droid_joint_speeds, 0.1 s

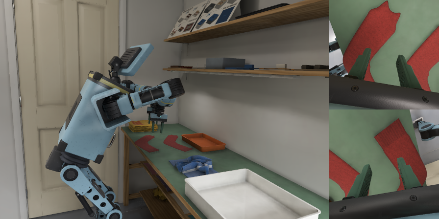R joints 137 13 -113 108 -71 68 6, 399 -12 928, -7 0 -100, -98 16 7, 48. L joints 131 47 -109 112 -80 81 -47, 455 224 931, -7 1 -100, 94 -33 -7, 48. Torso joints 408. Base. Camera -155 -1409 1341, 39 90 -17, 92 -39 4

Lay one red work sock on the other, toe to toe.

[-0.19, -0.03, -0.02, -0.06, -0.15, -0.05, 0.35, 0.56, -0.13, -0.07, -0.06, -0.14, -0.06, -0.09, 0.11, 0.57, 0.007, 0.000, 0.000, 0.00]
